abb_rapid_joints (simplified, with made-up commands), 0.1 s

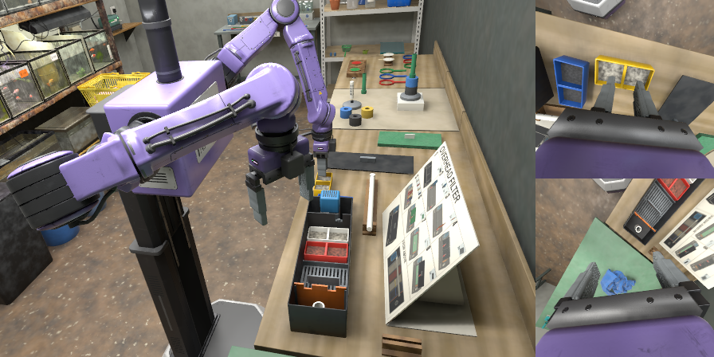R joints 155 71 46 119 74 121 -139, 400 -310 379, 0 0 -100, 64 76 0, 94. L joints 135 37 5 124 -70 -35 63, 381 300 80, 0 0 -100, -3 100 0, 34. Torso joints 835. Base. Camera 552 -857 791, -26 81 -53, 96 25 -10
T_ROB_R: MoveAbsJ [155.1,70.5,46.2,118.8,73.6,121.2,-139.2], v10, fine, tool0;
T_ROB_R: g_MoveTo 94.0;
T_ROB_L: MoveAbsJ [135.5,37.3,4.9,124.2,-69.6,-34.6,62.7], v10, fine, tool0;
T_ROB_L: g_MoveTo 34.2;
Set_torso [835.4];
Set_base [0.0,0.0,0.0];

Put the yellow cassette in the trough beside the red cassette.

T_ROB_L: MoveAbsJ [134.9,37.1,5.1,124.0,-70.0,-34.2,62.9], v30, fine, tool0;
Set_base [0.1,0.0,0.0];
